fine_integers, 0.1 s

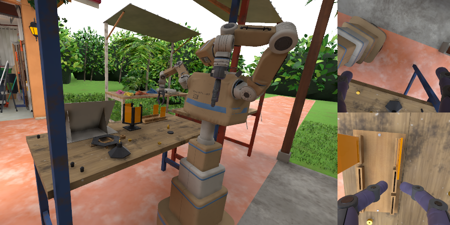R -17 -703 185, 0 0 -100, -25 97 0, 18, tips 0 -18 147, 0 17 147. L 310 282 412, 1 0 -100, 82 57 1, 126, tips 0 75 146, 0 -74 147. Base. Camera 870 744 515, -55 -80 -24, -83 55 9
-1671,-70349,18468,-3947,31139,17,1832,0,-1761,14653,0,1731,14677,30970,28248,41177,14501,27812,58,12610,0,7497,14619,0,-7403,14656,0,0,0

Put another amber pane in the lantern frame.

-1573,-70276,18504,-3961,31157,31,1810,0,-1763,14649,0,1739,14672,31088,28343,41086,14497,27834,45,12610,0,7505,14615,0,-7402,14657,-1469,-204,-314
